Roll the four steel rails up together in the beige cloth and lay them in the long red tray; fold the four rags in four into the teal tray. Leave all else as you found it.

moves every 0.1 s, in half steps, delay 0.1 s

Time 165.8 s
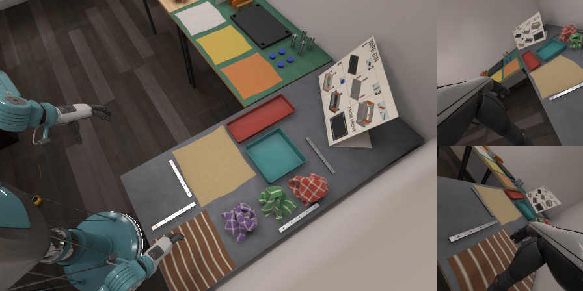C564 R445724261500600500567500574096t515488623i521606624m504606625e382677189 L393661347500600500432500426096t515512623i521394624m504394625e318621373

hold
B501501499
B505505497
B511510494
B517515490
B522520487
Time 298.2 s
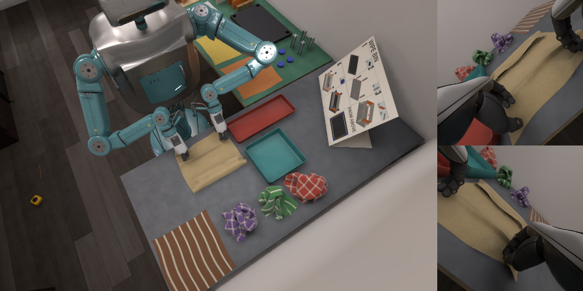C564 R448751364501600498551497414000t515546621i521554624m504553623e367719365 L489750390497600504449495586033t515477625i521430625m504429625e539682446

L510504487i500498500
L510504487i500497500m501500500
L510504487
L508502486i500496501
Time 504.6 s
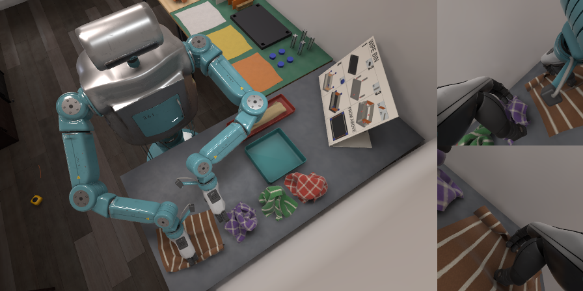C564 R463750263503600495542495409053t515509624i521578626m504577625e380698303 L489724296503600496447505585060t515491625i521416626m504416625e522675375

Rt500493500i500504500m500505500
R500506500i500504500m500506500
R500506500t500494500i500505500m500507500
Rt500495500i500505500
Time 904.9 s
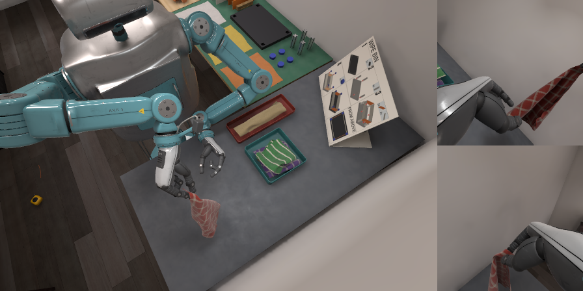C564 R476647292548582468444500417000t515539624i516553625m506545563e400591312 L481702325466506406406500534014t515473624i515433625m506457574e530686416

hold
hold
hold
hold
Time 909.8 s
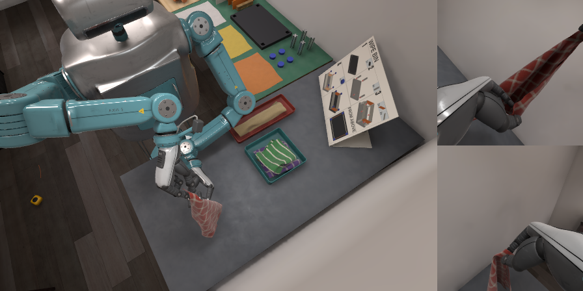C564 R476647292548582468444500417000t515540624i516553625m506545563e400591312 L472706296471505404404500529011t515472624i515435625m506457574e513691394

hold
hold
hold
hold
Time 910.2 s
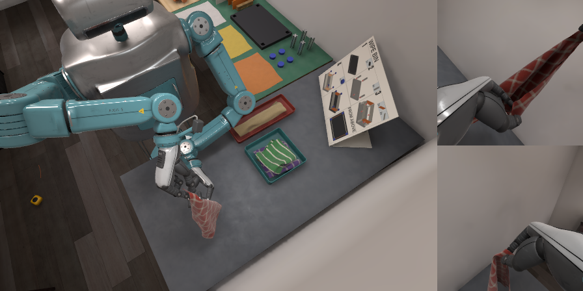C564 R476647292548582468444500417000t515540624i516553625m506545563e400591312 L472706296471505404404500529011t515472624i515435625m506457574e513691394

hold
hold
hold
hold
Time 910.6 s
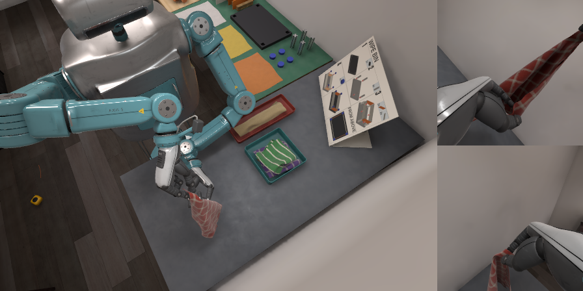C564 R476647292548582468444500417000t515540624i516553625m506545563e400591312 L472706296471505404404500529011t515472624i515435625m506457574e513691394

hold
hold
hold
hold
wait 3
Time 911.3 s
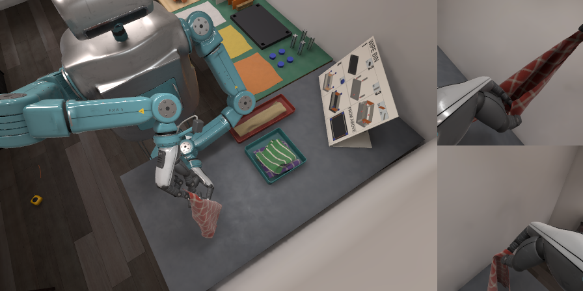C564 R476647292548582468444500417000t515540624i516553625m506545563e400591312 L472706296471505404404500529011t515472624i515435625m506457574e513691394

hold
hold
hold
hold
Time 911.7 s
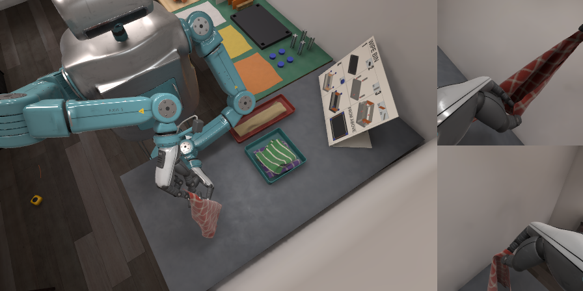C564 R476647292548582468444500417000t515540624i516553625m506545563e400591312 L472706296471505404404500529011t515472624i515435625m506457574e513691394

Lt500499500i500501500
Lt500498500
Lt501491498i501508498m500500498
Lt500498500i500502500m500500501
Lt501493498i501506498m500500499
Lt499503501i499496501m500500501
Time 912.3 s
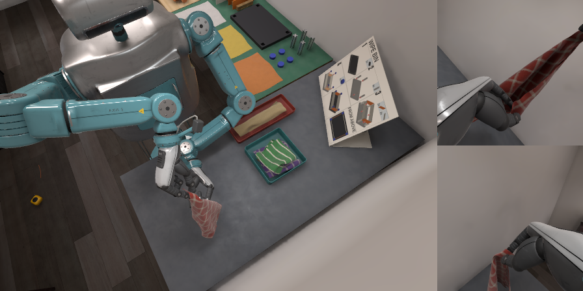C564 R476647292548582468444500417000t515540624i516553625m506545563e400591312 L472706296471505404404500529004t516467623i516439624m506457574e513691394

Lt500499500i500501500
Lt500493498i500507498m500500498
L498502499t500500501i500501501m500500501
Lt500497500i500501500m499500500e500496496
Lt501490497i502508497m500500498
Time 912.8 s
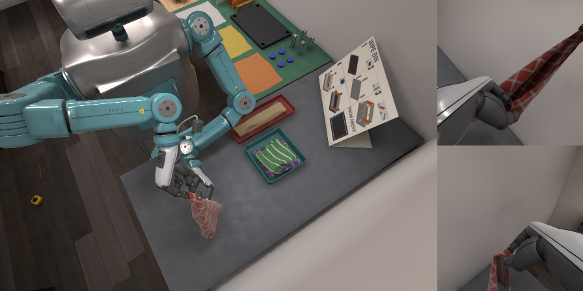C564 R476647292548582468444500417000t515540624i516553625m506545563e400591312 L471706296471505404404500529000t516463623i516442624m506457573e513690393

Lt500501500i500499500m500500501
Lt500496499i500504499m500500499
Lt501489496i502511496m500500498
Lt502480491i503520491
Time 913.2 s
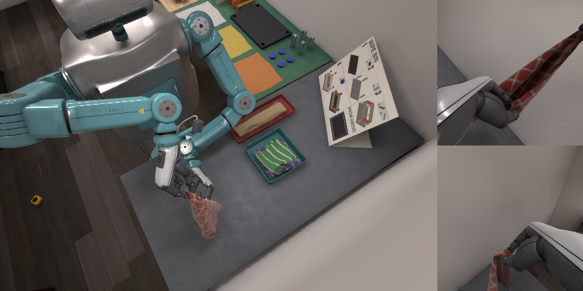C564 R476647292548582468444500417000t515540624i516553625m506545563e400591312 L471706296471505404404500529000t516461623i517445623m506457573e513690393

Lt502481492i503518492m500500497
Lm500500497
Lm500500497
Lt501482492i500518491m500500497
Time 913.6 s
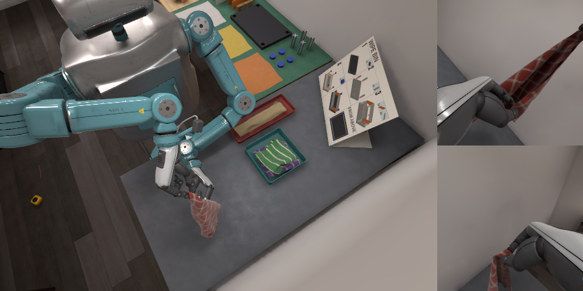C564 R476647292548582468444500417000t515540624i516553625m506545563e400591312 L471706296471505404404500529000t516458622i520447623m506457569e513690393

Lm500500497
Lm500500497
Lt502482492m500500497
Lm500499498
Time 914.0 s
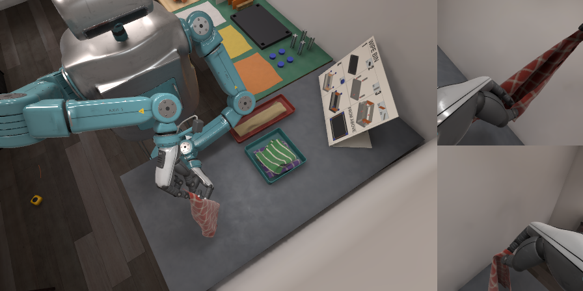C564 R476647292548582468444500417000t515540624i516553625m506545563e400591312 L471706296471505404404500529000t516458622i519447623m506456566e513690393

Lm500499498
Li501519491m500499499
hold
Lt502481492
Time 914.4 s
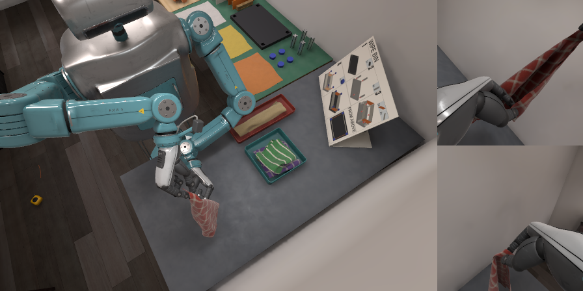C564 R476647292548582468444500417000t515540624i516553625m506545563e400591312 L471706296471505404404500529000t516458622i519447623m506455563e513690393

hold
hold
Lt504480491i504519491
hold
Li504520491
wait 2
R498500499 L502500504500502500500t504479491i504520490
R495502497500498500500 L510496511500512500500
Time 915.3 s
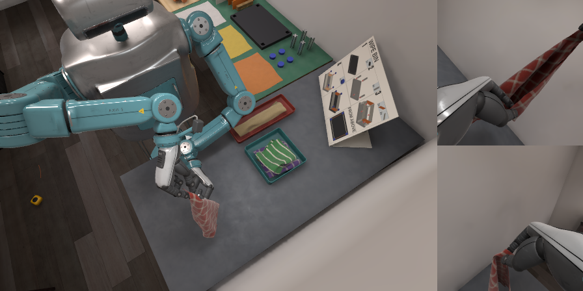C564 R476647292548582468444500417000t515540624i516553625m506545563e400591312 L471706296471505404404500529000t514458623i517448624m506455563e513690393

R489504495 L519492519500522500500
R487506494500496500500 L526492523499526502500
R487506494 L527492524499528502500
R487506494500496500500 L526492523499530502500
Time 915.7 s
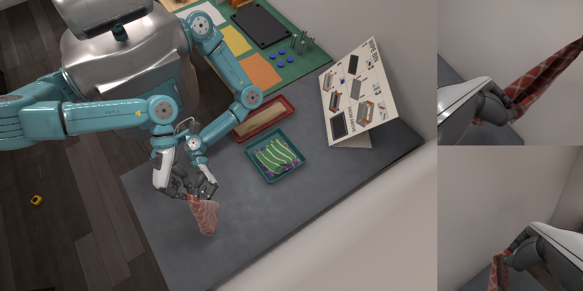C564 R474648291549582469446500416000t515540624i516553625m506545563e396591311 L475705300457505410410500544000t514458623i517447624m506455563e525685400

R487504494 L526492523499530502500e551460532
R487506494500496500500 L524490522498528499500i504521490
R485506493500496500500 L525488520498528499500
R484510495500496500500 L524486518500530500500
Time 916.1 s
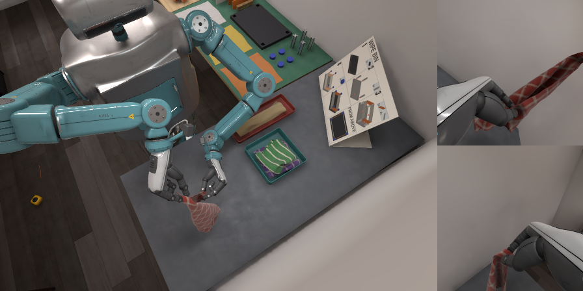C564 R471649290550582470449500414000t515540624i516553625m506545563e393591309 L480703305438504421421500562000t514458623i517447624m506455563e535677407

R484510495500496500500 L527482514500530500500t504479490
R484512492498494499500 L526476511500528500500
R482512491499494497500 L525474509501528498500
R482512491499494497500 L525474506501528498500
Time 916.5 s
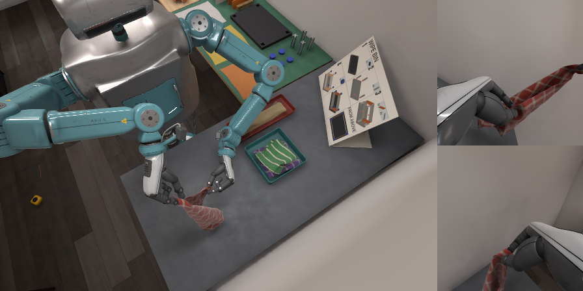C564 R468651289551581472451500413000t515540624i516553625m506545563e389592307 L484699308425504434434500575000t514458623i517448624m506455563e539671412

R483512494498494499500 L526474507501528498500e520458506
R484512495498494499500 L526476507501528498500
R484512492499494497500 L525474506502528497500
R484514492501494498500 L522472507503526495500
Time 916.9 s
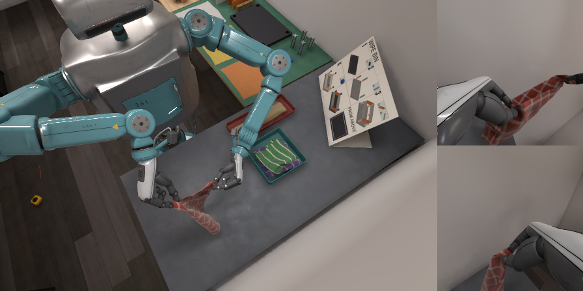C564 R464654287553580473455500411000t515540624i516553625m506545563e384593305 L489694311413506451451501587000t514457623i517447624m506455563e544662414

R484516495501494498500 L519470507505520492500i504521489
R486516496498494499500 L516468505508512486500
R488518497498494499500 L513466506510506480500
R489518498499494497500e481522486 L512464503509504475500
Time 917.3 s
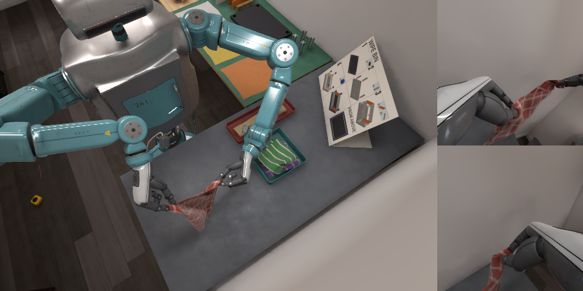C564 R461658286556579476460500408000t515540624i516553625m506545563e379596303 L493687312408516465464500593000t514457622i517447624m506455563e548646412

R489518498499494497500e478528482 L509464501510502473500t504479491
R490518496499494497500e480528483 L509464501510500473500
R489518498499492497500e479528485 L508464503510500473500
R489518498499492497500e478528486 L508464503511502474500
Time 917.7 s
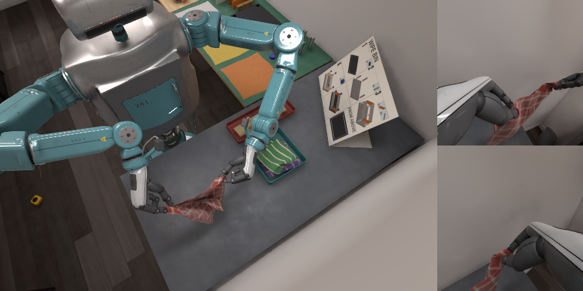C564 R459661286558578478464500407000t515540624i516553625m506545563e376601300 L496681313412534467465500594000t514457623i517447624m506455563e549636413

R489520498499494497500e480526487 L506464501511502474500i504522489
R490520496498494499500e481532486 L509464501510500473500
R489518498498494499500e481530488 L508464503510500473500
R489518498499494497500e478526491 L508464503510500473500
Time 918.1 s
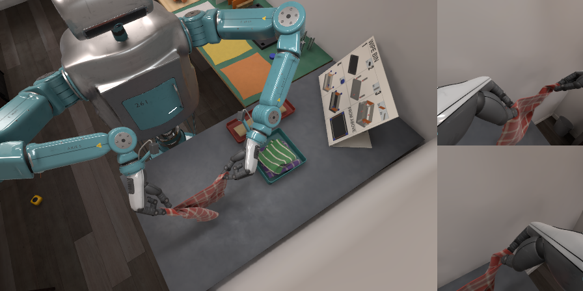C564 R457666285560577480469500405000t515540624i516553625m506545563e370609296 L498673314421554471465500594000t514456623i517447625m506455563e545614412

R489518498499494497500e478528491 L507466500510500473500
R494512499 L504480500
R498504499500498500500 L502492501503502495500
hold
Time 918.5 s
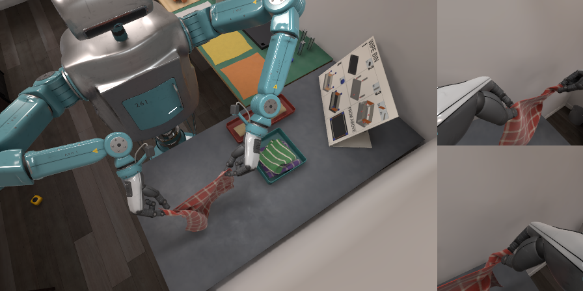C564 R455668285562576482472500404000t515540624i516553625m506545563e367612295 L499668314430567474465500594000t514456623i517447625m506455563e539601410

hold
hold
hold
hold
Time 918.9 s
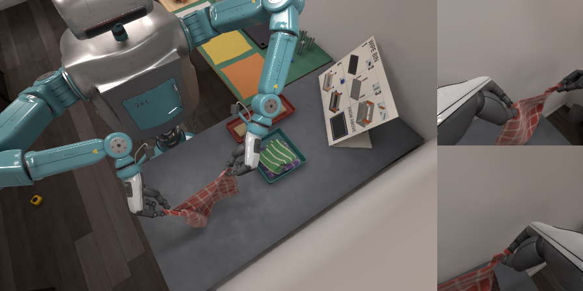C564 R455669285562576483473500404000t515540624i516553625m506545563e367612295 L500668314430567475466500594000t514456623i517447625m506455563e538600409

L498502499
hold
hold
hold
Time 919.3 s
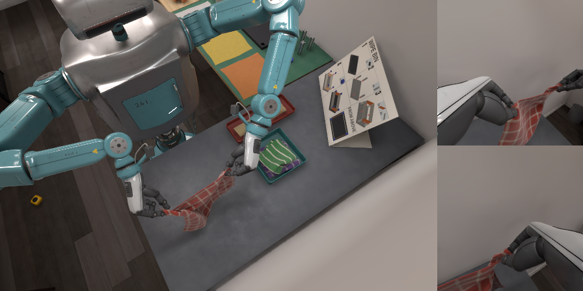C564 R455669285562576482473500404000t515540624i516553625m506545563e367612295 L499668314430567475466500594000t514456623i517447625m506455563e538600409

hold
hold
hold
hold
